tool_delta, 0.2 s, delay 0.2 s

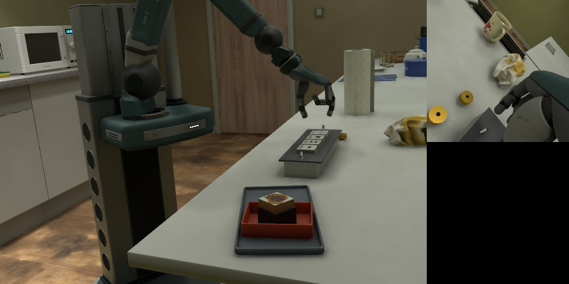R 267 229 1159, 4 100 -3, 98 -4 -22, 33, tips 15 13 125, 15 79 125, 6 43 74. Base. Camera 318, -2 24 97, 100 8 0

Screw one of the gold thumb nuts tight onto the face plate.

R559503519505503491495t500501499i500498500m500500500 B500500500
